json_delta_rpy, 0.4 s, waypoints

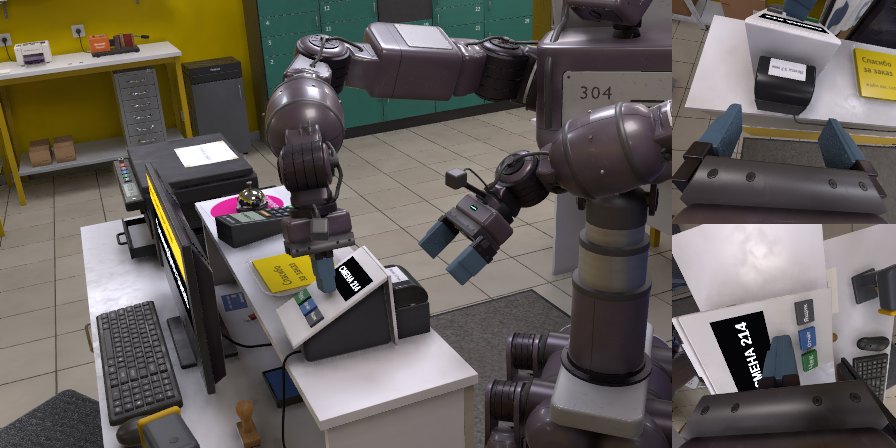R 694 -350 100, 19 18 -97, 67 -74 -1, 0. L 564 -208 96, 53 -59 -62, -75 -67 0, 94. Camera 1548 104 585, -83 -42 -38, -42 91 -8

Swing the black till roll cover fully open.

{"right": {"position": {"x": 0.1, "y": -0.1, "z": -15.0}, "rotation": {"roll": 0.0, "pitch": 0.3, "yaw": 0.1}}, "left": {"position": {"x": 7.6, "y": -6.9, "z": -3.5}, "rotation": {"roll": -0.7, "pitch": -0.7, "yaw": 0.0}}}
